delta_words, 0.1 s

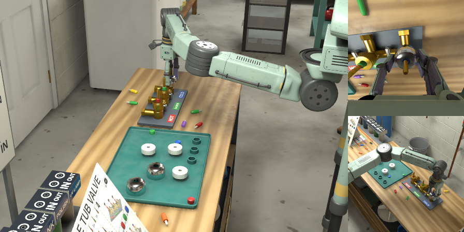R -7 787 1781, 0 100 0, 31 0 95, 56. Camera 869, 1 47 88, 100 -1 0

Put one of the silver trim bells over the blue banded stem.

R down 5 tipaway 0 close 8
